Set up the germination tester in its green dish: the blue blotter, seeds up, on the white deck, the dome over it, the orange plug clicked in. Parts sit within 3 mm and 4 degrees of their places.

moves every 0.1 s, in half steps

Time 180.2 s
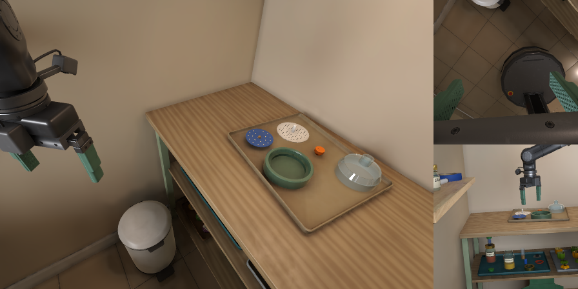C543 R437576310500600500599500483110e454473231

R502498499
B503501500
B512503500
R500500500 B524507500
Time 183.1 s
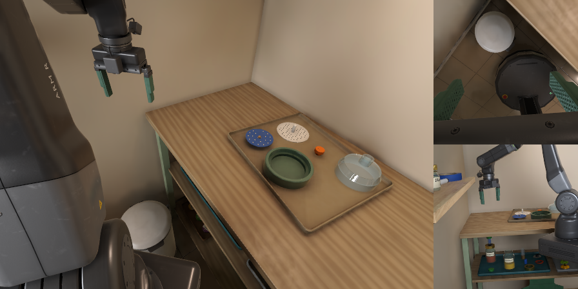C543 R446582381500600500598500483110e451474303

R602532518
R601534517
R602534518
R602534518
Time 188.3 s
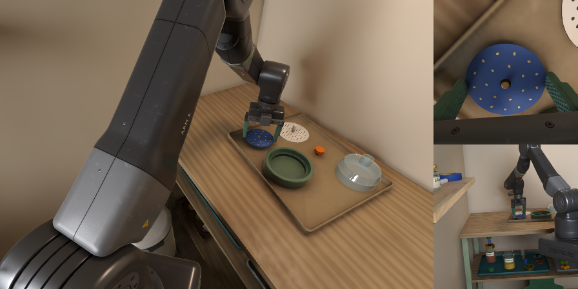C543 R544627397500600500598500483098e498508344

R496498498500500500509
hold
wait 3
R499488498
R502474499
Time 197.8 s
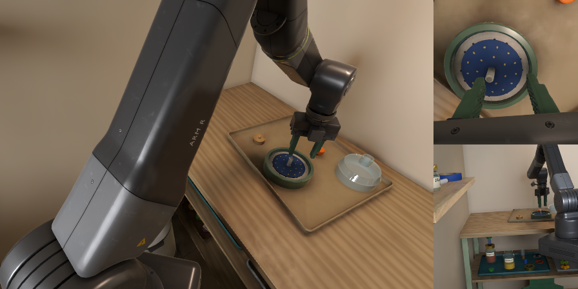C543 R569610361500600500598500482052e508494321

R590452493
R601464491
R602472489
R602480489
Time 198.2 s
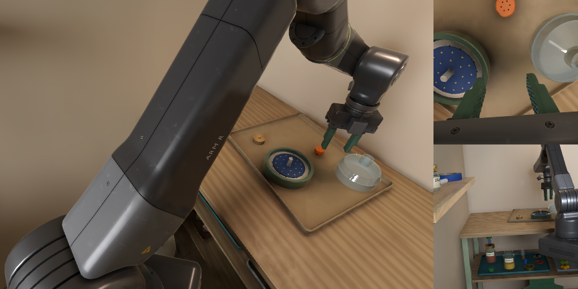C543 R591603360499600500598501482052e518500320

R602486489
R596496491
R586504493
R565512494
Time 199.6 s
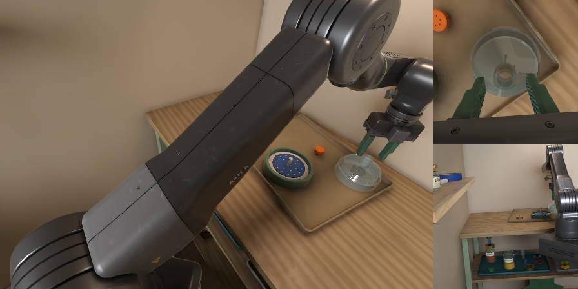C543 R615608358500600500598500482052e535519322

R496526498
R499522498
R499516498501500497477
R497508499
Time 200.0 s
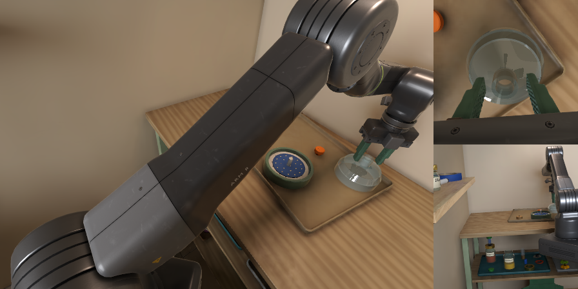C543 R615613358500600500598500482052e536521323

R497504499500500500500
hold
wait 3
R496498498500500500497
hold
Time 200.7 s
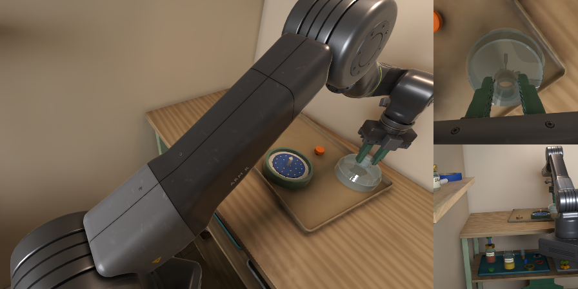C543 R615614358500600500598500482031e536521323

hold
R499498498
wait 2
R494486499
R488472500
R465454501
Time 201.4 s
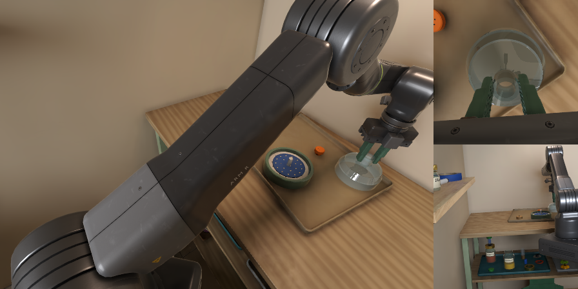C543 R615611358500600500598500482031e535520322

R438444504
R418444505
R406452505
R399460505
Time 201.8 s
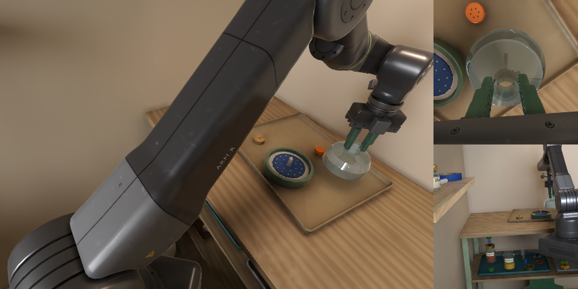C543 R598601359500600500598500482031e523504320

R397466506
R397470506
R397476506
R402484506
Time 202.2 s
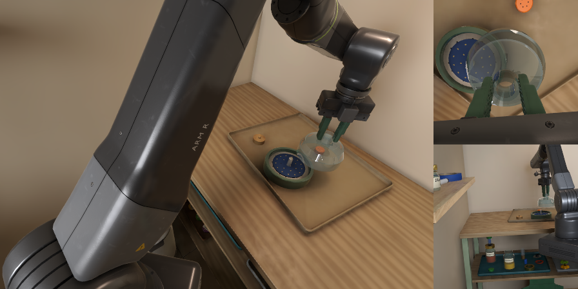C543 R576595361501600500598499482031e508492316

R413494505
R434504504
R456512502
R477512501
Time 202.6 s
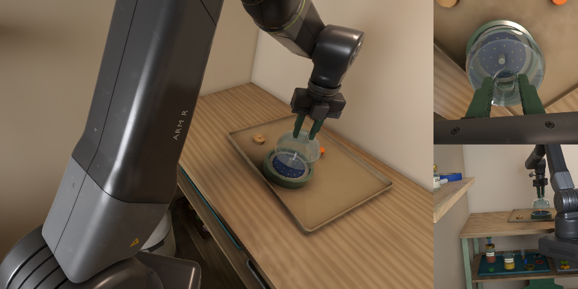C543 R562595362500600500598500482031e499487315

R490508499
R497504499
hold
hold
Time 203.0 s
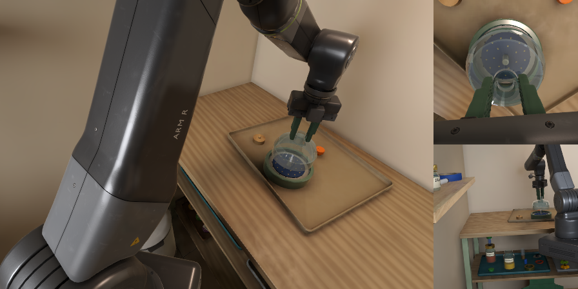C543 R561597362500600500598500482031e499487316

hold
R496508498
R496522498
R497532499
R499534498
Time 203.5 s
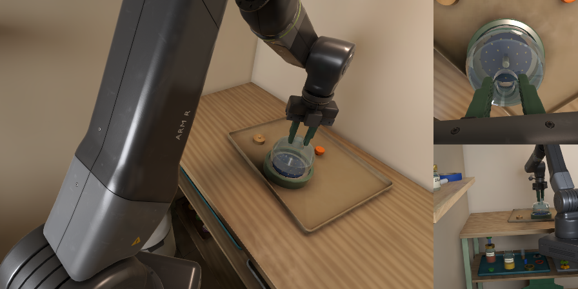C543 R561602362500600500598500482031e501488317

R499530498
R499524498
R497514499
R496508498500498500521
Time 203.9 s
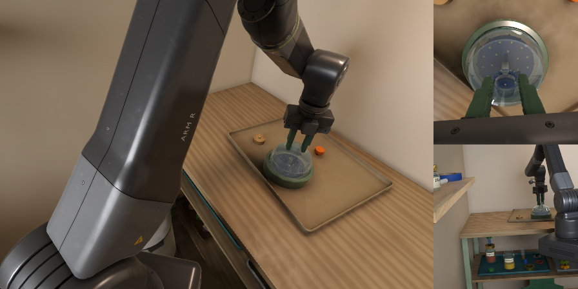C543 R561607362500600500598500482031e503491319

hold
hold
hold
hold
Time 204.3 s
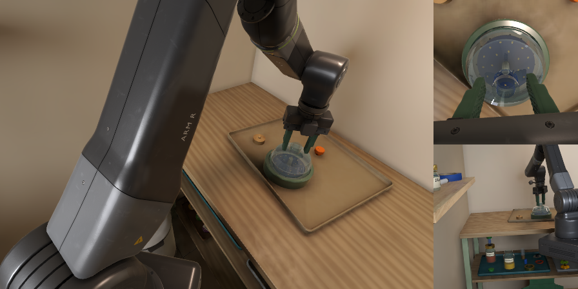C543 R561608362500600500599500483052e503491320

hold
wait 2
R499486498
R500470500
R509450506
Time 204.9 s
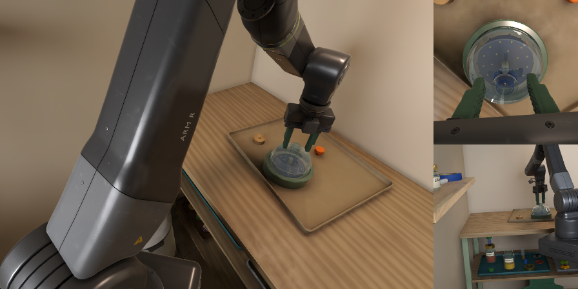C543 R561605362500600500599500483052e502490319

R523440514
R546458528
R565488539
R576520544
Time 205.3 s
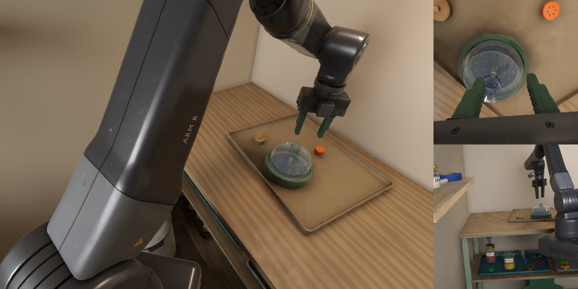C543 R571597368500600500599500483052e506493321

R576542544
R569558541
R564564537
R554564532
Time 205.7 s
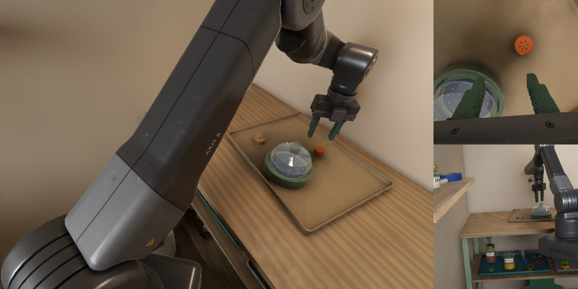C543 R587609378499600499599500483052e518509330

R542560525
R528548518
R515536509
R507522503
